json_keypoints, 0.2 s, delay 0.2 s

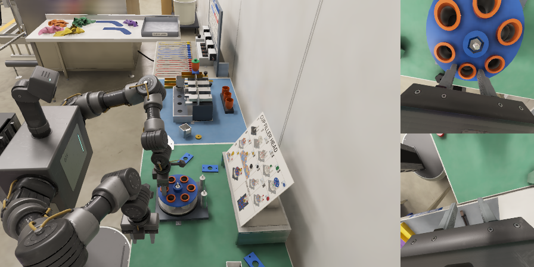R 411 -301 1018, 0 0 -100, 100 -5 0, 48. L 465 3 906, 0 0 -100, 0 -100 0, 48. Base. Camera 538 -779 1869, 8 77 -64, 100 -8 3
{"right": {"points": [411.1, -300.1, 1137.5, 376.8, -298.9, 1017.6, 444.9, -302.1, 1017.5]}, "left": {"points": [465.4, 2.7, 1026.3, 465.5, -31.0, 906.2, 465.4, 36.9, 906.4]}, "base": [0.0, 0.0, 0.000]}

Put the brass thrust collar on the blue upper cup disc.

{"left": {"points": [483.5, 46.8, 1058.7, 483.6, 7.1, 938.6, 483.5, 87.1, 938.8]}}
